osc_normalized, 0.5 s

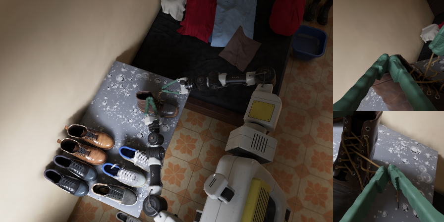R 688 -515 125, 88 32 -35, 45 -80 40, 1. L 729 -390 192, 53 -85 5, -59 -40 -70, 0. Camera 352 135 1540, 17 -34 -93, -93 -38 -4

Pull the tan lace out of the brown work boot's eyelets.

[0.093, -0.156, 0.019, -0.256, -0.273, 0.388, 1.00, 0.000, 0.000, 0.000, 0.000, 0.000, 0.000, 0.99]
